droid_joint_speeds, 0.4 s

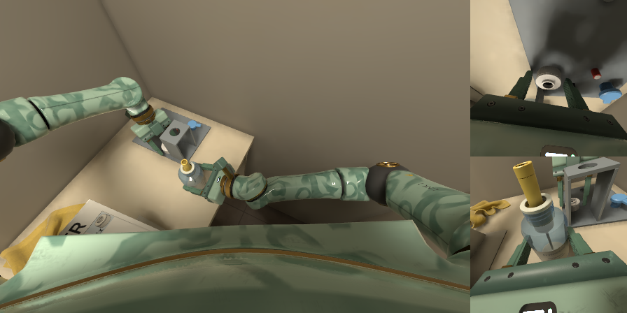R joints 43 24 -96 105 -15 -28 72, 324 118 63, 36 86 -37, 92 -39 0, 68. L joints 72 39 -96 72 125 -83 97, 465 228 28, -25 -27 -93, 72 -69 0, 62. Torso joints 389. Base. Camera 113 -3 587, 47 -2 -88, -4 -100 0

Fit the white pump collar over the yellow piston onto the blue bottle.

[0.00, 0.00, 0.00, 0.00, 0.00, 0.00, 0.00, 0.43, -0.01, -0.01, 0.00, -0.01, 0.00, 0.00, -0.01, 0.44, 0.000, 0.000, 0.000, 0.000]
